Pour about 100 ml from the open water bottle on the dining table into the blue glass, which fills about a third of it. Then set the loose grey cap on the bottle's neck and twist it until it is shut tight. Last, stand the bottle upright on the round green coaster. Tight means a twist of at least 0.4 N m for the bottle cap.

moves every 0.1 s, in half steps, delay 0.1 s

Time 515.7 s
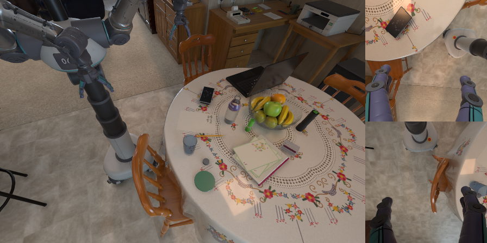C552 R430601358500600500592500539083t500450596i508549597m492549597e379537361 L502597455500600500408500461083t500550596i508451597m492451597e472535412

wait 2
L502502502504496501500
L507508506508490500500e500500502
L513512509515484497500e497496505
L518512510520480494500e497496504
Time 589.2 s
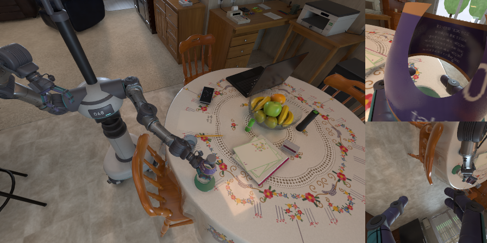C552 R405605346546586476587463534046t500471596i508528597m492529596e341600366 L535662309578519441442489419033t500524594i508482595m492478595e464650375

L500524502
L500524502
L500518500
L498510500
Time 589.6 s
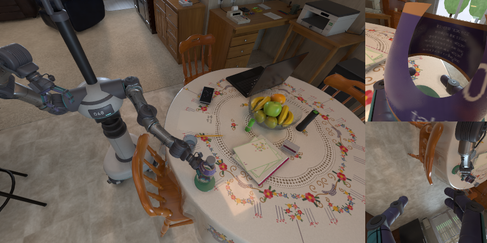C552 R405605346546586476587463534046t500471596i508528597m492529596e341600366 L535666309578519441442489419033t500524594i508482595m492478595e464653375

hold
L500500500500502500500
hold
L500500502500500500500
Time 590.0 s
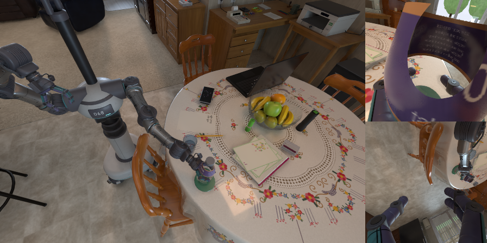C552 R405605346546586476587463534046t500471596i508528597m492529596e341600366 L535668309578519441442489420033t500524594i508482595m492478595e464654375

hold
L500500500
hold
hold
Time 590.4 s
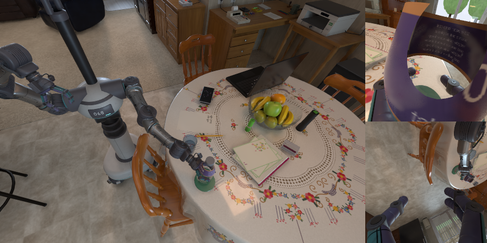C552 R405605346546586476587463534046t500471596i508528597m492529596e341600366 L535668309578519441442489420033t500524594i508482595m492478595e464654375

Lt500473490i500519492m500522492
Lt500490498i500507498m500508498
Lt500501500i500500501m500500501
Li500500501
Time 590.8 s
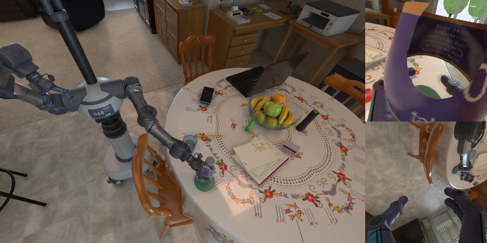C552 R405605346546586476587463534046t500471596i508528597m492529596e341600366 L535668309578519441442489420034t500525594i508481595m492477595e464654375

Lt500499500m500501500
Lt500498500i500501500m500501500
Lt500499500i500499499m500499499
Lt500503501i500492500m500495500
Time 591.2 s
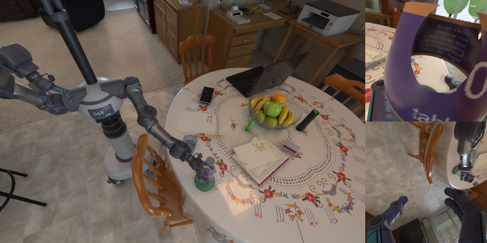C552 R405605346546586476587463534046t500471596i508528597m492529596e341600366 L535668309578519441442489420042t500529594i508478596m492474596e464654375

Lt500508501i500486500m500490500
Lt500512501i500481500m500486500
Lt500516500i500479499m500485500
Lt500517498i500481498m500488501
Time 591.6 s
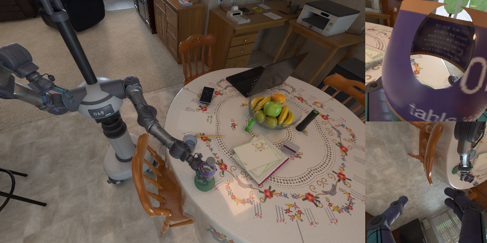C552 R405605346546586476587463534046t500471596i508528597m492529596e341600366 L535668309578519441442489420059t500536596i508466596m492466596e464654375

Lt500511498i500493500
Lt500505499i500501501
Lt500500501
Lt500498501m500501500
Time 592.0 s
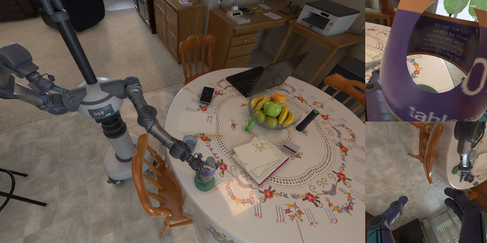C552 R405605346546586476587463534046t500471596i508528597m492529596e341600366 L535668309578519441442489420083t500551594i508451596m492453597e464654375

L500496502i500500501m500499500
L490484510t500498501i500497500m500497500
L476472518t500498502
L467468524
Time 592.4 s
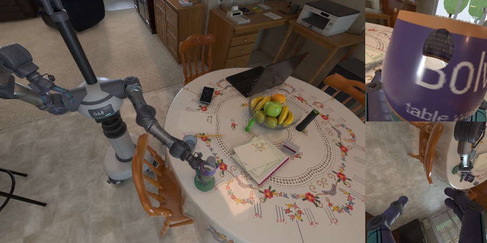C552 R405605346546586476587463534046t500471596i508528597m492529596e341600366 L534666310578519441442489420083t500550595i508452597m492452597e461651374

L466466526t500500501
L464464527504498503500t500501500
L461462531507500507500
L456458536511502515500
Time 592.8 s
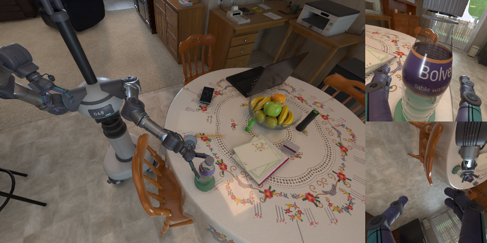C552 R405605346546586476587463534046t500471596i508528597m492529596e341600366 L527659315578520441442489419083t500549597i508450596m492450597e450637372

L454456535514504519500
L459464528514504519500
L471474521511504515500
L485486511
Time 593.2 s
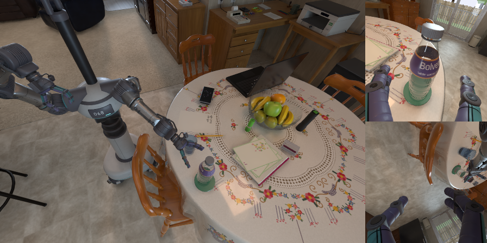C552 R405605346546586476587463534046t500471596i508528597m492529596e341600366 L517651322573535442441490420083t500550596i508450596m492450597e445618381

L495494505502500502500
hold
L502500500
hold
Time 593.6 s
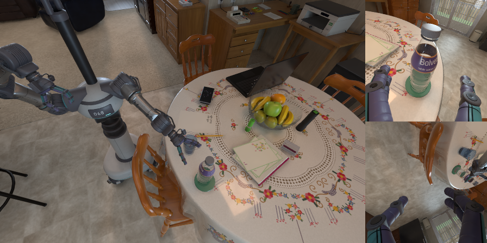C552 R405605346546586476587463534046t500471596i508528597m492529596e341600366 L515649324572539442441490420083t500550596i508450596m492450597e445614384

hold
hold
hold
hold
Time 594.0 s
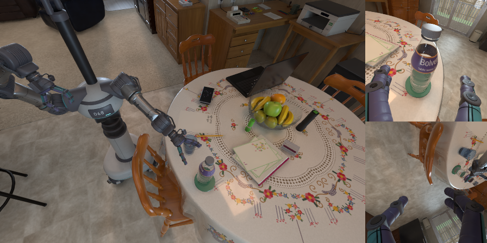C552 R405605346546586476587463534046t500471596i508528597m492529596e341600366 L515649324572539442441490420083t500550596i508450596m492450597e445615383

hold
hold
hold
hold
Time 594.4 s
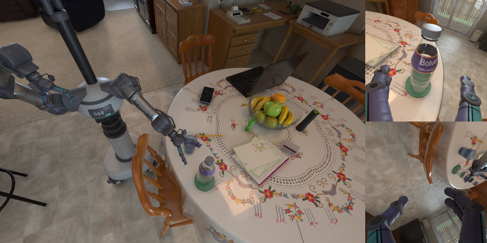C552 R405605346546586476587463534046t500471596i508528597m492529596e341600366 L515649324572539442441490420083t500550596i508450596m492450597e445615383

hold
hold
hold
hold
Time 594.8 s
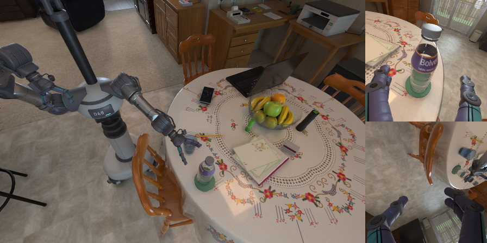C552 R405605346546586476587463534046t500471596i508528597m492529596e341600366 L515649324572539442441490420083t500550596i508450596m492450597e445615383

done
